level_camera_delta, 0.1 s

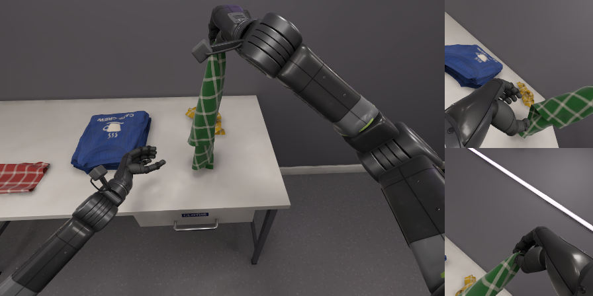R -15 171 526, -25 69 68, -24 -72 65, 0, tips 15 44 122, 21 55 125, 4 55 124, -13 51 122, -28 53 109. L -205 471 435, 78 21 60, 61 0 -79, 48, tips 15 -15 124, 21 -78 125, 4 -78 125, -13 -79 122, -27 -81 109. Base. Head -3 45. Camera 1484, 0 71 71, 100 0 0

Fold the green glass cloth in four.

R501500500500500500500t501510496i499491496m500498499l500500500 L501500500500500500499t500500500i500500500m500500500r500500500l500500500 B499498500
